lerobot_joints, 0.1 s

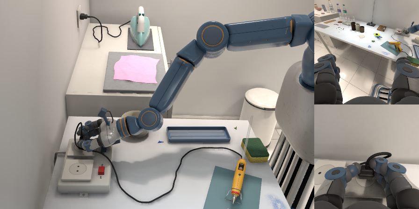R joints 100 75 43 63 3 -44 46, 129 -889 78, 1 -94 -35, -100 -1 1, 19, tips 0 -22 115, 15 14 114, -16 26 119. L joints -9 35 -25 139 -80 -61 101, 390 43 282, 36 -85 -39, -89 -44 12, 115, tips 0 72 116, 15 -71 117, -15 -71 117. Torso joints 229. Camera 965 -756 753, -84 9 -54, 6 100 7
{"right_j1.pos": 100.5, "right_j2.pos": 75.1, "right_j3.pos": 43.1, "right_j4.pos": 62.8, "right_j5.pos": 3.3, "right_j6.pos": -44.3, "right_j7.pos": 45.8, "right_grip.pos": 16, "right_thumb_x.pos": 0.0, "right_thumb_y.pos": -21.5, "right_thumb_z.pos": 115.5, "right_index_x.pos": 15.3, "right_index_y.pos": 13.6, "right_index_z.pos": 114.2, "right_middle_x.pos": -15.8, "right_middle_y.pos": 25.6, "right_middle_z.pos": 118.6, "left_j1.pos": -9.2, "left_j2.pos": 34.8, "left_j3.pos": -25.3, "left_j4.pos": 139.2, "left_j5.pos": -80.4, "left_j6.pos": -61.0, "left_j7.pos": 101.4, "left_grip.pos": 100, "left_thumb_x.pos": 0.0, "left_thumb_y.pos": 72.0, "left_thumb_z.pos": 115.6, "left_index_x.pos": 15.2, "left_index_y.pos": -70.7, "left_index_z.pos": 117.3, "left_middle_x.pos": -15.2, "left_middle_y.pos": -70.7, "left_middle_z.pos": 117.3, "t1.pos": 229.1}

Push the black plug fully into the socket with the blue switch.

{"right_j1.pos": 100.7, "right_j2.pos": 75.3, "right_j3.pos": 43.2, "right_j4.pos": 62.9, "right_j5.pos": 2.5, "right_j6.pos": -44.5, "right_j7.pos": 46.5, "right_grip.pos": 59, "right_thumb_x.pos": 0.0, "right_thumb_y.pos": -47.5, "right_thumb_z.pos": 116.5, "right_index_x.pos": 15.3, "right_index_y.pos": 46.5, "right_index_z.pos": 118.2, "right_middle_x.pos": -14.8, "right_middle_y.pos": 45.6, "right_middle_z.pos": 118.6, "left_j1.pos": -9.1, "left_j2.pos": 34.9, "left_j3.pos": -25.3, "left_j4.pos": 139.2, "left_j5.pos": -80.4, "left_j6.pos": -61.0, "left_j7.pos": 101.3, "left_grip.pos": 100, "left_thumb_x.pos": 0.0, "left_thumb_y.pos": 72.0, "left_thumb_z.pos": 115.6, "left_index_x.pos": 15.2, "left_index_y.pos": -70.7, "left_index_z.pos": 117.3, "left_middle_x.pos": -15.2, "left_middle_y.pos": -70.7, "left_middle_z.pos": 117.3, "t1.pos": 229.2}
